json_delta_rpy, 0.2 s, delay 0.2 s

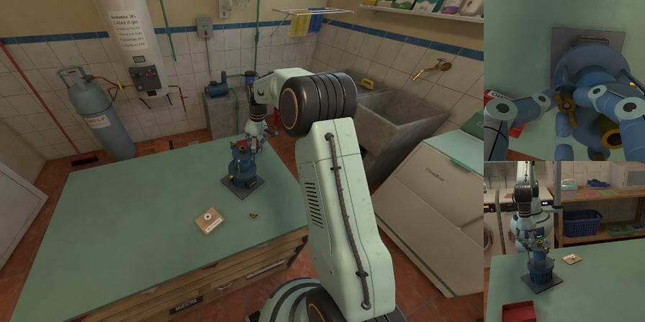R 592 -86 1047, -1 0 -100, 5 100 0, 16, tips 0 -14 147, 16 9 147, -14 8 147. Base. Camera 44 182 1573, 66 -25 -71, -35 -94 0

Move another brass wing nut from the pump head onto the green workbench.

{"arm": {"grip": 0.08, "thumb": {"thumb_x": 0.0, "thumb_y": 4.7, "thumb_z": -0.8}, "index": {"index_x": -3.2, "index_y": -1.6, "index_z": -1.3}, "middle": {"middle_x": 0.0, "middle_y": 0.5, "middle_z": -1.3}}}
